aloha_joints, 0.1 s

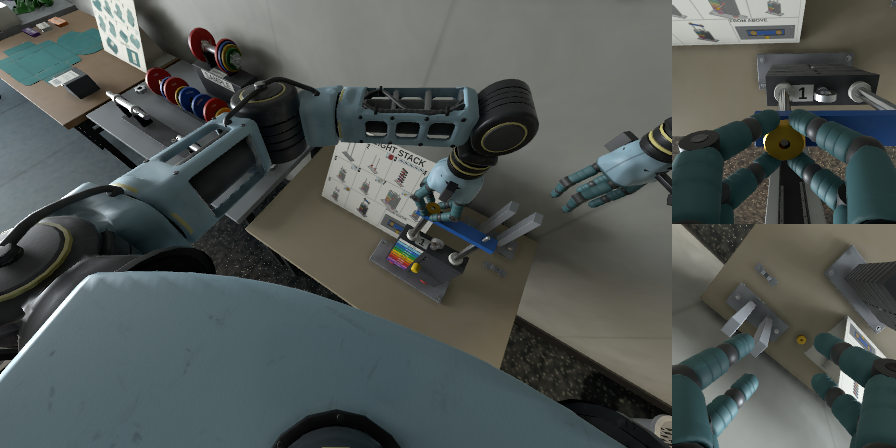R joints 75 58 -66 84 81 -101 -97, 524 -361 391, 0 0 -100, -51 86 0, 44, tips 18 -30 131, 19 30 131, -19 30 131, -19 -30 131. L joints 81 0 -81 83 79 -98 157, 413 -92 368, 0 0 -100, -27 -96 0, 6, tips 19 11 130, 19 -11 129, -19 -10 129, -19 11 130. Torso joints 844. Base. Camera 114 19 784, 42 16 -90, 34 -94 0
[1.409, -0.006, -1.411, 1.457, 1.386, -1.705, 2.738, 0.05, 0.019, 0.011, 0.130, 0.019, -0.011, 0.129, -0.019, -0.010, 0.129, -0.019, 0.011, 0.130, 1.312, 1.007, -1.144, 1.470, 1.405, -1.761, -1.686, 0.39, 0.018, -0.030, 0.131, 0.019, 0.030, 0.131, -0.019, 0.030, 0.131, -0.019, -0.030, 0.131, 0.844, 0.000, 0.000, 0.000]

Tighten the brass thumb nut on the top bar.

[1.440, -0.002, -1.437, 1.454, 1.422, -1.684, 2.264, 0.00, 0.019, 0.002, 0.126, 0.019, 0.004, 0.122, -0.019, 0.004, 0.123, -0.019, -0.005, 0.123, 1.315, 1.007, -1.143, 1.471, 1.406, -1.764, -1.685, 0.40, 0.018, -0.030, 0.130, 0.019, 0.030, 0.131, -0.019, 0.030, 0.131, -0.019, -0.030, 0.131, 0.843, 0.000, 0.000, 0.000]
